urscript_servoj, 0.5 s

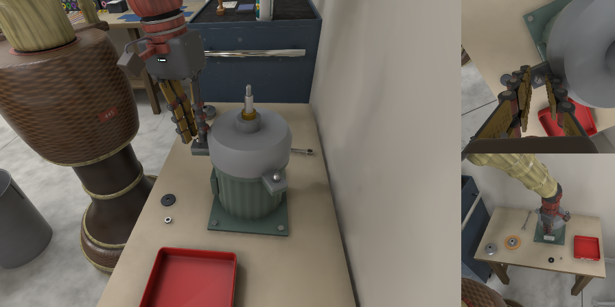R joints 5 11 46 85 4 32 -104, 593 -35 908, 9 3 -100, 99 9 9, 20. Torso joints 254. Camera 881 -316 1191, -45 60 -66, 83 55 -6
servoj([0.0865, 0.1904, 0.8108, 1.4908, 0.0752, 0.5618, -1.8075])
rq_move(217)
set_torso([0.254])

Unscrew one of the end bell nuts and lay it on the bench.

servoj([0.0873, 0.2200, 0.7908, 1.4976, 0.0835, 0.5478, -0.8604])
rq_move(236)
